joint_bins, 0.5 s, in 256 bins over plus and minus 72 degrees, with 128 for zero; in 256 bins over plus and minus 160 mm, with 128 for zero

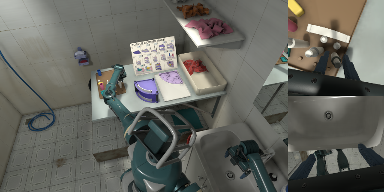R joints 107 52 -85 116 -72 101 -104, 380 -201 181, 0 0 -100, -18 -98 0, 110. L joints 79 100 -82 52 -100 73 39, 206 847 76, 3 35 -94, 100 -9 0, 35. Torso joints 347. Base. Camera -171 -304 1165, 31 60 -74, 85 -52 -6

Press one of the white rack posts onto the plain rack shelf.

128 128 128 128 128 128 128 255 128 128 128 128 128 128 129 1 128 128 128 128
